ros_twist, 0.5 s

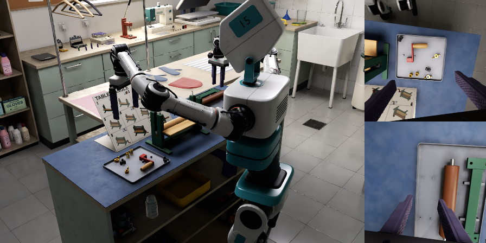R 454 -530 168, 0 1 -100, 93 -35 0, 54. L 537 257 290, 0 0 -100, 0 100 0, 128. Base. Camera -375 1364 922, 45 -78 -44, -87 -49 -2

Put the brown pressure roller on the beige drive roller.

right_twist: {linear: {x: -0.011, y: -0.222, z: -0.047}, angular: {x: 0.00, y: 0.01, z: -0.04}}
right_gripper: {position: 0.054}
left_twist: {linear: {x: 0.000, y: 0.000, z: 0.000}, angular: {x: 0.00, y: 0.00, z: 0.00}}
left_gripper: {position: 0.128}
cmd_vel: {linear: {x: 0.000, y: 0.000}, angular: {z: 0.000}}
